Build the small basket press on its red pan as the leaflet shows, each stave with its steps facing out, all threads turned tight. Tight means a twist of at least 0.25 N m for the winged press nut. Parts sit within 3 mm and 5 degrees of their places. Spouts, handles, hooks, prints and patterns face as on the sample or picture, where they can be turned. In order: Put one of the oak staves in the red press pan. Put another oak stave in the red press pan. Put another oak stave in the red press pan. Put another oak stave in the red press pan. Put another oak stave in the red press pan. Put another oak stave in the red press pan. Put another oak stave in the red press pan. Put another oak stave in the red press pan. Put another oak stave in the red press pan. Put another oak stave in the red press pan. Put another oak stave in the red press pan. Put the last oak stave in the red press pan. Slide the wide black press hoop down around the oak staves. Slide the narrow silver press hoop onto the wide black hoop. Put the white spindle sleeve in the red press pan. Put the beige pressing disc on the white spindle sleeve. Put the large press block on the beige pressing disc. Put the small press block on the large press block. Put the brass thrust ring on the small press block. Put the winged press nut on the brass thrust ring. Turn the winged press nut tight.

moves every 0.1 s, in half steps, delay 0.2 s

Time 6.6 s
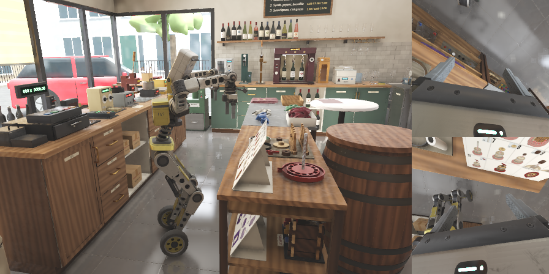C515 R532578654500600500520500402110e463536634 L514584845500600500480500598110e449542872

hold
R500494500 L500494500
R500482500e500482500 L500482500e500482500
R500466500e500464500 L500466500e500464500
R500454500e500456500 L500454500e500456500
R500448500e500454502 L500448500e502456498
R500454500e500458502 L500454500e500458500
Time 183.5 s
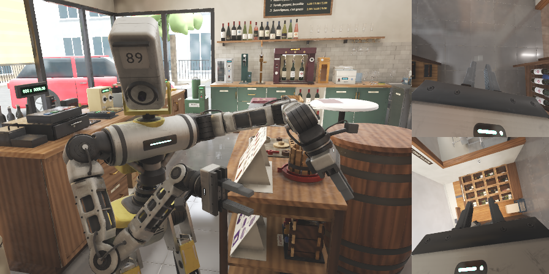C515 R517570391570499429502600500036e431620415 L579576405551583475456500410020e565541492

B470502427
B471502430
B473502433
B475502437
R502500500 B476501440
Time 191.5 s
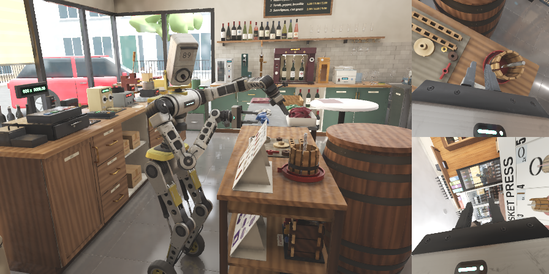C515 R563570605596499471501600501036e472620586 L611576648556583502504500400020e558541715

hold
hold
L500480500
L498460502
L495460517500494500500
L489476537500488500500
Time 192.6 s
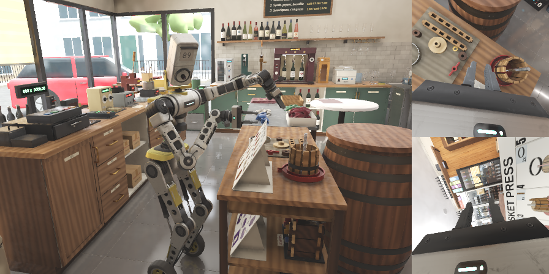C515 R563570606596499471501600501036e472620586 L608569662556582510518499402020e556539724

L467548617500464502500
L467552615502466502500
L466556613502466500500
L466560611500466500500
L467562609500468502500
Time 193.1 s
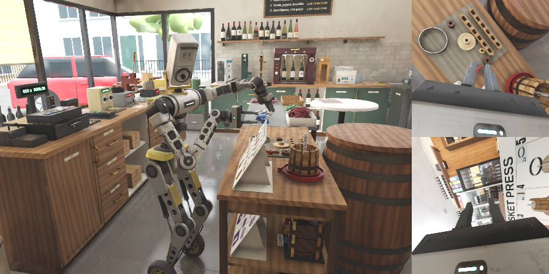C515 R563570606596499471501600501036e472620586 L599581694550583527548500412020e547547746

L469566607500468502500
L469568605500468500500
L469572605500470500500
L468574603500470502500
L470576600500470502500
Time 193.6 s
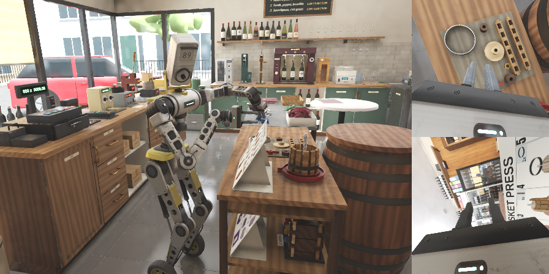C515 R563570606596499471501600501036e472620586 L591599724539583541573499432020e532556763

L471578598502470500500
L473582596502472500500e455510518
L474584591500474500500e464508514
L477580585500476500500e475506507
L481572573500480500500
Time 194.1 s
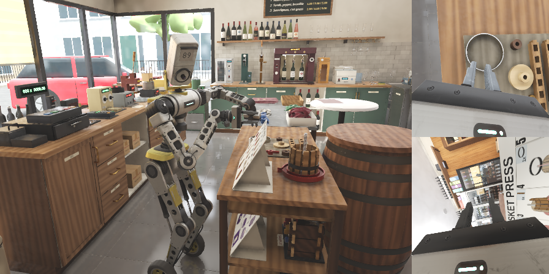C515 R563570606596499471501600501036e472621586 L583620752526582550589500455020e517560772

L491556553500488500500
L499540533
L503520514
L500506502
hold
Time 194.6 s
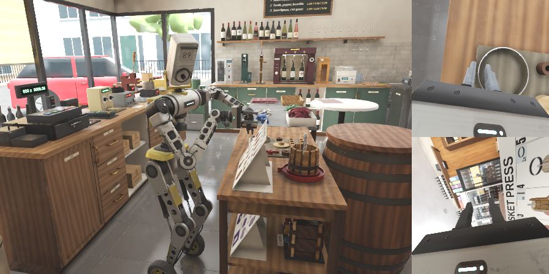C515 R563570606596499471501600501036e472620586 L580638769517582554595500468020e515560773

L500500500
hold
hold
hold
L502518500
L502538500500498498500
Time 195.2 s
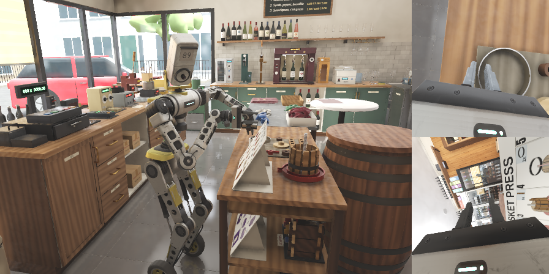C515 R563570606596499471501600501036e472620586 L580639770518583554595500468020e515560773

L500542500
L500532500
L500518500
hold
hold
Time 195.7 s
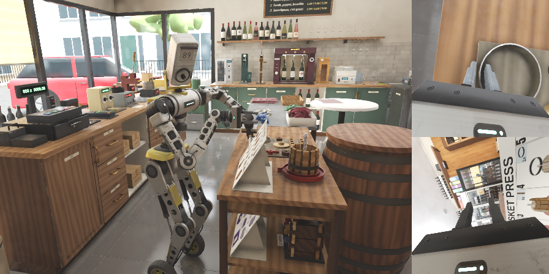C515 R563570606596499471501600501036e472620586 L580647770518582554595500469020e519560771

L500500500500500500480
hold
hold
hold
hold
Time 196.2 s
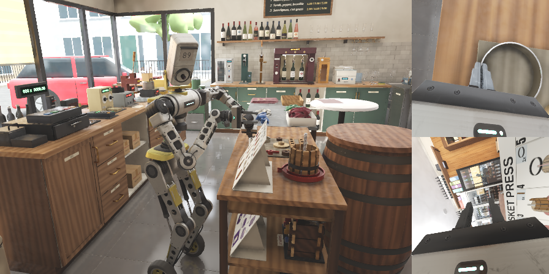C515 R563570606596499471501600501036e472620586 L580647770518582554595500469003e520561771

hold
L500480500
L502458498500502500500
L507436484500506500500
L512420469500510498500
L516408450500516498500
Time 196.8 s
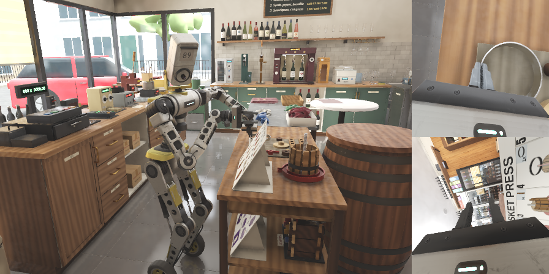C515 R563570606596499471501600501036e472620586 L580641769518583554595500468003e518560772

L519402435500522500500
L523404426500526500500
L526406421500528498500
L528408419500528498500
L527412415500528500500
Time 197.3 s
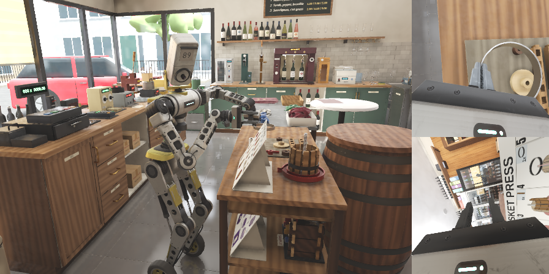C515 R563570606596499471501600501036e472620586 L585616753528583549587500450003e515560773

L527416413500530500500
L528418410500532498500
L528422406500532498500
L529426404500532498500e557472458
L531430402500532498500e554464456
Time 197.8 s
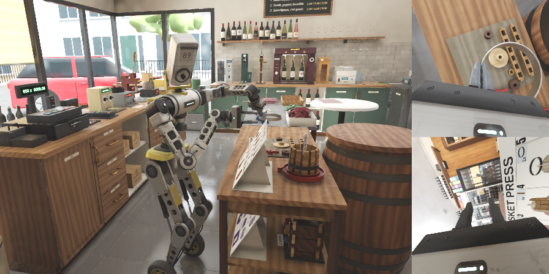C515 R563570606596499471501600501036e472620586 L592592729541583539569500427003e527557767

L530434400500534498500
L531442395500536498500
L531448393498536498500
L528462400498534498500
L524476411500530498500
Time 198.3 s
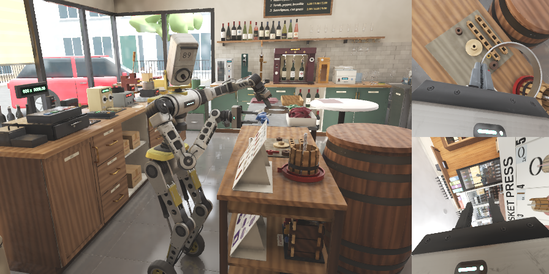C515 R563570606596499471501600501036e472620586 L600575701551583524541501409003e542548753

L517494435500522500500
L510506461498514500500
L505508483498506498500
hold
hold
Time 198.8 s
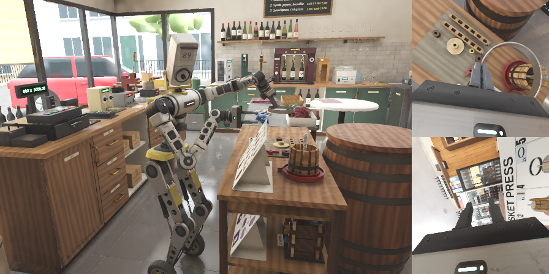C515 R563570606596499471501600501036e472620586 L604572682555583512521501402003e550544741

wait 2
B500500496
B500500489
B500500480
R500500498 L500498498 B500500472
B500500465
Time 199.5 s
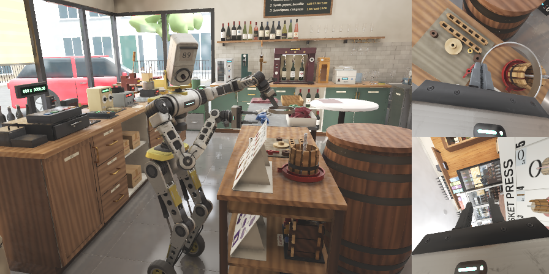C515 R562570604595499470501600501036e471620586 L605572680555582511520500402003e551544740

L500498498 B500500458
B500500451
R498500498 L500498498 B500500444
B500500439
L500500498498502500500 B500500434
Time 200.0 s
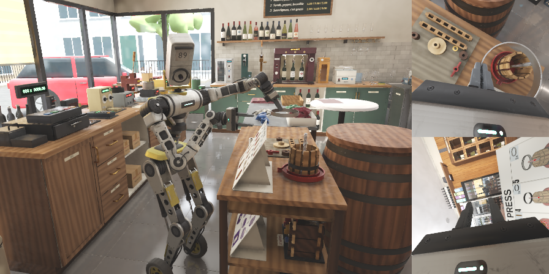C515 R553570588590499456501600501036e460620583 L606572657556582503506500400003e561544724

B500500429
B500500425
L498498498 B500500423
B500500421
B500500419
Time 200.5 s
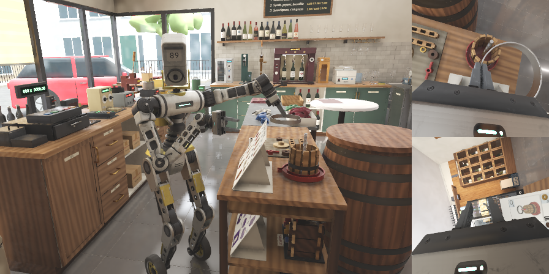C515 R531570564576499435502600501036e439620583 L600572617555583488479500402003e574544694

B500500418
B500500418
B500500419
B500500421
B500500424
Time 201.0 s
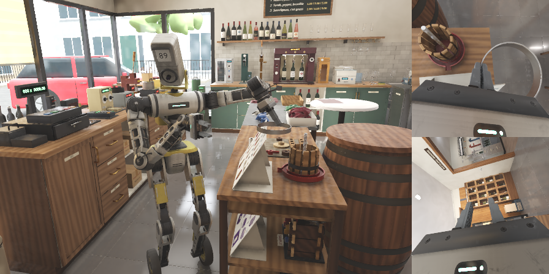C515 R497570544552499415502600500036e416620590 L579572573549583472450500413003e578544654

B500500428
L500498500498500500500 B500500432
B500500436
B500500441
L500498502 B500500447
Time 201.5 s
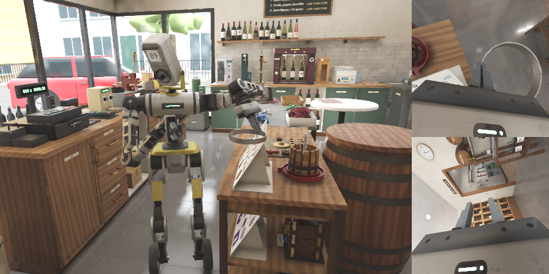C515 R463570536526499403502600500036e398620603 L550572540539583459427500431003e571544618

B500500454
B500500461
B500500468
R502500500 B500500476
L502498502 B500500484
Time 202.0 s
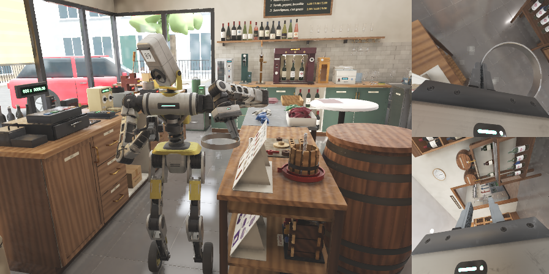C515 R438570536506499400502600499036e388620614 L525572523530583452416500446003e561544595

B500500492
B502500498
B508500501
B517500502
B526500502
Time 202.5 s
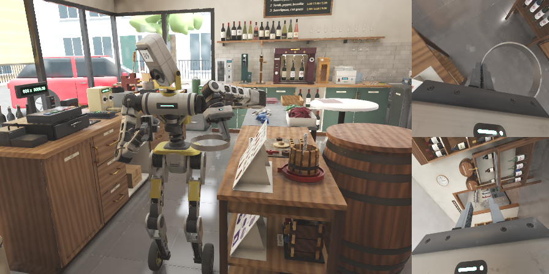C515 R432570536501499400502600499036e386620617 L517572519527582451413500451003e558545589

B533500502
B540500502
B547500503
B553500504
B558500504
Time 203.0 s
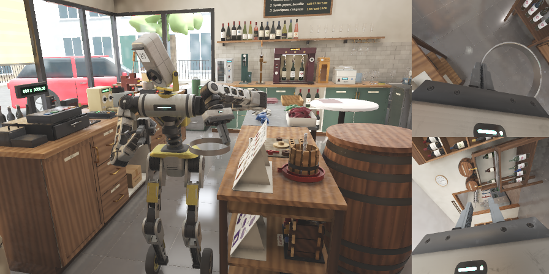C515 R430570521502499400502600499036e383620602 L516572505528582451413500451003e556545575

R502500500 B563500504
B566501504
B568501504
B569500505
B569500505
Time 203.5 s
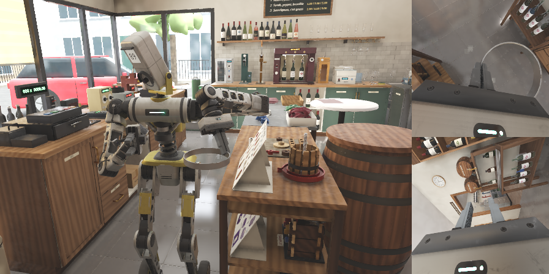C515 R427570489503499400502600499036e379620568 L513572474529582451414500449003e552545545

R498500500 B569500504
B568500504
B565500505
B561501504
B556501504
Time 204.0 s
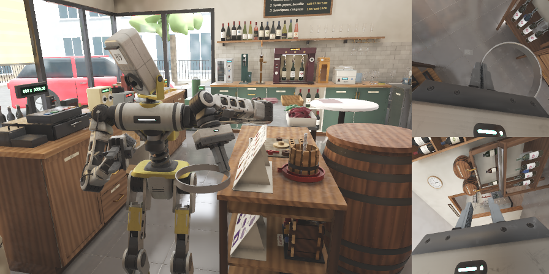C515 R424570450505499400502600499036e375620530 L510572437529583452415500448003e547545509

L500498502 B551500503
B545500503
B538500503
B531500502
B523500501
